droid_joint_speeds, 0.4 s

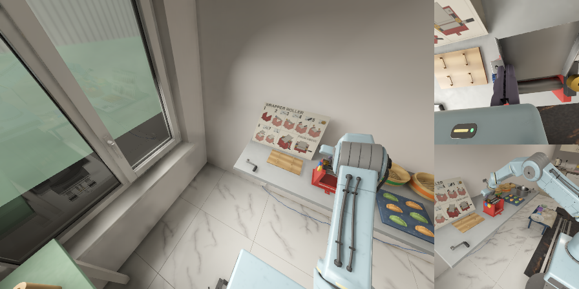R joints -7 58 -24 67 27 39 141, 801 -57 154, 48 -2 -88, 0 -100 2, 1. Torso joints 575. Base. Camera 12 226 748, 64 37 -67, 50 -87 0

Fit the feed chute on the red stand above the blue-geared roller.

[0.01, 0.00, 0.03, 0.02, 0.04, -0.05, -0.01, 1.00, 0.000, 0.000, 0.000, 0.000]
